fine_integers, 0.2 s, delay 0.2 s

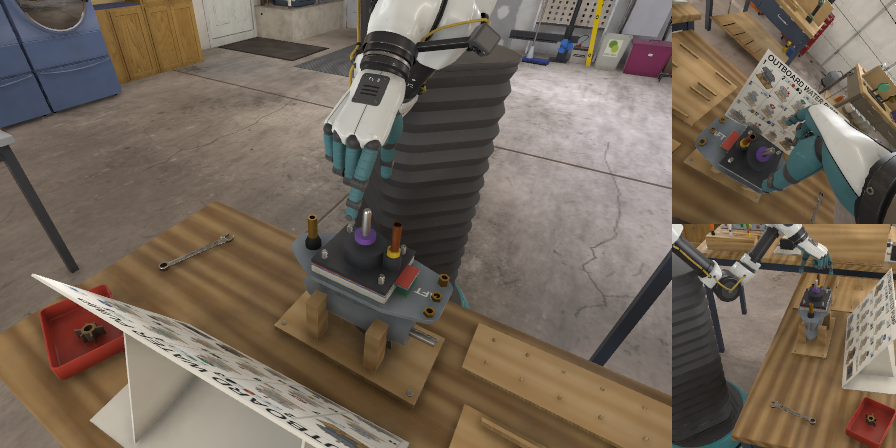R 505 -326 308, 0 0 -100, 76 -65 0, 67, tips 15 -10 124, 15 101 124, 6 44 74, -10 40 66, -21 39 59. Base. Camera 891 -458 562, -77 18 -61, 21 98 1
50451,-32563,30806,-28467,-13205,-27,6727,1490,-1003,12355,1497,10092,12435,586,4355,7427,-973,4019,6587,-2136,3903,5941,0,0,0

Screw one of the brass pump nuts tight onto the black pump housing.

52927,-30268,28988,-28853,-10903,-262,3446,1502,1158,11307,1568,7497,10761,584,4353,7416,-978,4047,6567,-2114,3906,5946,2,-1,1
